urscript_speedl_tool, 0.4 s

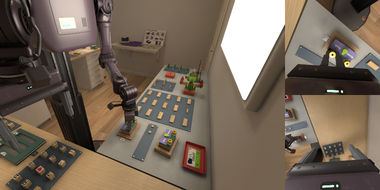R -216 230 231, 0 100 0, -51 0 -86, 110. L -54 532 539, 0 100 0, -15 0 99, 20. Base. Camera 595, 2 53 85, 100 -3 0

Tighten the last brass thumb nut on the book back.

speedl(in_tool([0.000, 0.000, 0.000, 0.00, 0.00, 0.00]), a=5) # right
rq_move(0) # right
speedl(in_tool([-0.001, -0.001, 0.000, 0.00, 0.00, 2.24]), a=5) # left
rq_move(226) # left
set_base([0.000, 0.000, 0.000])
